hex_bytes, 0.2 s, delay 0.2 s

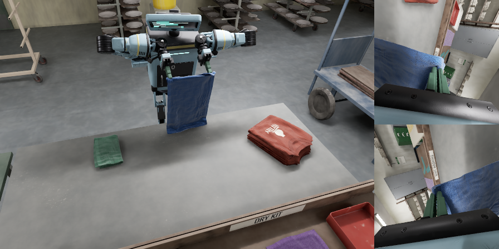R -79 754 1257, 28 53 -80, -17 85 50, 4. L 151 756 1333, 26 52 -81, 16 -85 -50, 2. Base. Camera 2004, 2 66 75, 100 -3 0

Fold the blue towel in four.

7FE7AA8E57EA7F77F1F6E8008578EA8138067FBFFF800800800
